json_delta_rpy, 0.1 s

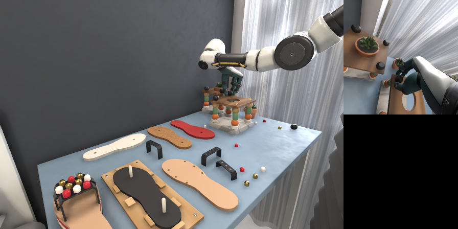R 497 -452 148, 0 -1 -100, -58 -82 1, 19, tips 16 28 125, 25 60 126, 6 62 125, -10 43 55, -22 42 51. Base. Camera 234 409 346, 55 -77 -33, -82 -57 -4

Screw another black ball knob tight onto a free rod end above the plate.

{"arm": {"rotation": {"roll": 0.0, "pitch": 0.1, "yaw": 9.8}, "grip": 0.24, "thumb": {"thumb_x": -0.7, "thumb_y": -2.2, "thumb_z": 0.1}, "index": {"index_x": 0.2, "index_y": 2.1, "index_z": 0.1}, "middle": {"middle_x": 0.0, "middle_y": 2.1, "middle_z": 0.0}}}
